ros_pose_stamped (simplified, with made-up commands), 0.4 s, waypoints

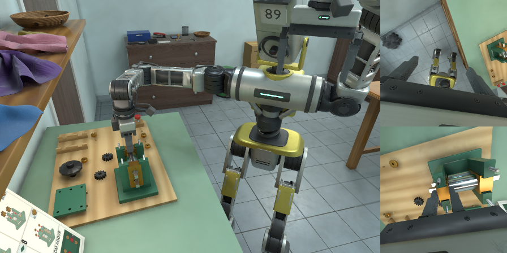R 373 -413 963, 0 -1 -100, 73 68 -1, 26. L 392 94 1305, 0 0 -100, 0 -100 0, 110. Base. Camera 969 80 1486, -78 -35 -51, -40 91 0
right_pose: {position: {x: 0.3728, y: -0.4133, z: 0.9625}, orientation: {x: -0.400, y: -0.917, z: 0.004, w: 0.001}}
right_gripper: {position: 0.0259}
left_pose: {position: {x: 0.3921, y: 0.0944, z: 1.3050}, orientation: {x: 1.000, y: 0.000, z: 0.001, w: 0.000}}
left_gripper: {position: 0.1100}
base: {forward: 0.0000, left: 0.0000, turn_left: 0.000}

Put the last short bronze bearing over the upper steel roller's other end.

right_pose: {position: {x: 0.3728, y: -0.4133, z: 0.9605}, orientation: {x: -0.400, y: -0.917, z: 0.004, w: 0.001}}
right_gripper: {position: 0.0002}
left_pose: {position: {x: 0.3921, y: 0.0945, z: 1.3050}, orientation: {x: 1.000, y: 0.000, z: 0.001, w: 0.000}}
